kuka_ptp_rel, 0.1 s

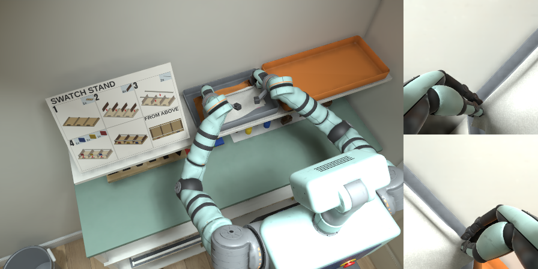R joints 57 22 -26 97 49 -110 77, 593 -95 431, 30 0 -95, 95 0 30, 0, tips 11 36 102, 18 46 104, 4 46 104. L joints 55 18 -21 97 45 -112 72, 592 102 432, 30 1 -95, -95 0 -30, 0, tips 15 -35 106, 20 -45 106, 3 -40 105. Torso joints 392. Base. Camera -152 345 1449, 51 -14 -85, -34 -94 -4

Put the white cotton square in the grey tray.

R: PTP_REL {A1 0.44, A2 -0.22, A3 -0.18, A4 -1.67, A5 -0.08, A6 0.82, A7 -0.59}
L: PTP_REL {A1 0.17, A2 0.25, A3 -0.48, A4 -1.43, A5 -0.75, A6 2.02, A7 -0.73}
